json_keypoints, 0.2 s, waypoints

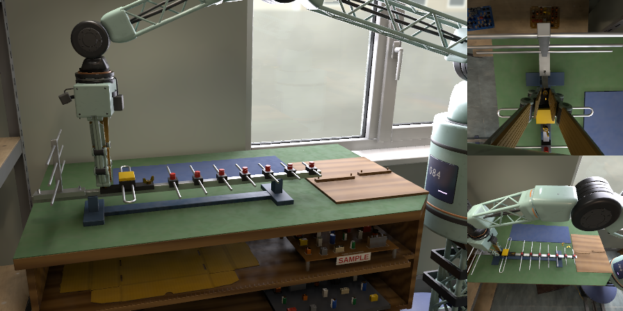R 1097 -56 906, 0 0 -100, -13 -99 0, 22. Base. Camera 1041 1078 1293, -23 -93 -29, -97 24 0
{"arm": {"points": [1097.7, -56.2, 1025.7, 1100.0, -35.6, 905.6, 1094.4, -77.2, 905.7]}, "base": [0.0, 0.0, 0.000]}

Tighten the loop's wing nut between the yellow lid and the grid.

{"arm": {"points": [1097.4, -56.5, 1026.5, 1098.7, -46.6, 906.5, 1095.9, -66.4, 906.5]}, "base": [0.0, -0.1, 0.000]}
